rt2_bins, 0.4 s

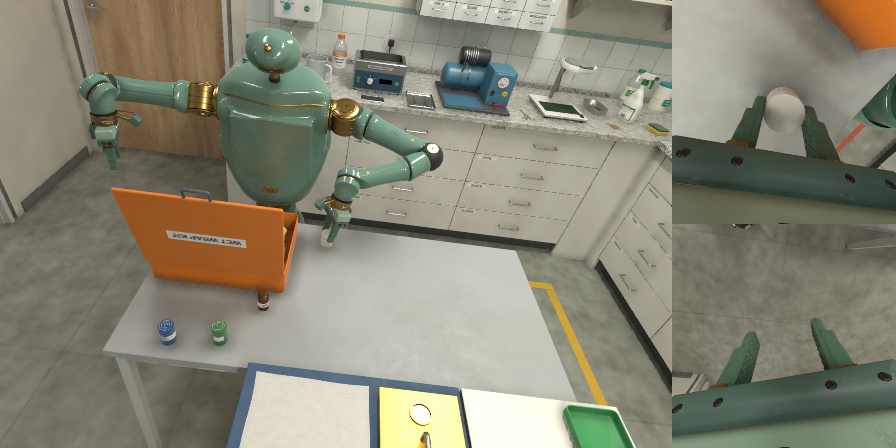R 364 -430 246, 1 0 -100, 94 33 1, 59. L 344 232 42, 8 -20 -98, -91 -42 2, 41. Base. Camera 1436 226 941, -79 2 -62, -6 99 11

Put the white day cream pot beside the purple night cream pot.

0 128 128 128 128 128 128 118 129 128 138 128 127 128 183 128 128 128
